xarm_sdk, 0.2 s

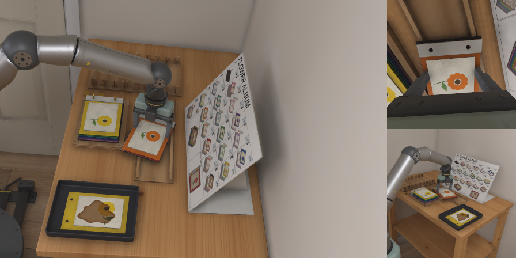R 653 156 29, -1 0 -100, 96 -27 -1, 95. Camera 633 -842 1093, 10 69 -72, 99 -1 13
arm.set_servo_cartesian([652.8, 156.2, 28.7, -179.2, 0.1, 74.1])
arm.set_gripper_position(734)

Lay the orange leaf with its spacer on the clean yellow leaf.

arm.set_servo_cartesian([652.8, 156.2, 45.7, -179.2, 0.1, 74.1])
arm.set_gripper_position(665)
